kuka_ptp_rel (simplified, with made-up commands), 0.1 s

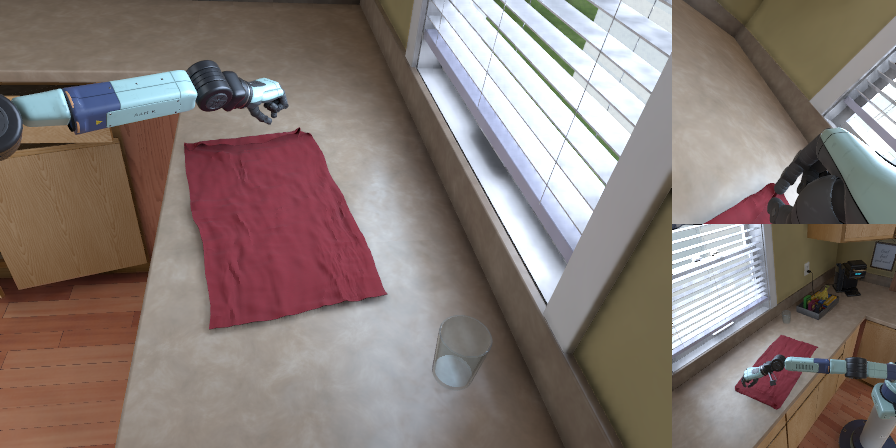R joints 72 -64 136 39 66 30 -35, -67 883 985, -1 40 -92, -17 90 40, 0, tips 16 36 123, 16 56 124, 6 44 73, -10 41 65, -21 39 59. Camera 808 187 1614, -51 56 -65, 70 72 7

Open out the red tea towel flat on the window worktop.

PTP_REL {A1 -0.35, A2 0.27, A3 -1.52, A4 0.94, A5 3.24, A6 2.68, A7 -5.74}
SET_thumb({thumb_x -0.8, thumb_y -6.5, thumb_z 2.0})
SET_index({index_x -1.2, index_y 7.2, index_z 1.9})
SET_middle({middle_x 0.2, middle_y 0.0, middle_z 1.1})
SET_ring({ring_x 0.0, ring_y 0.1, ring_z 1.2})
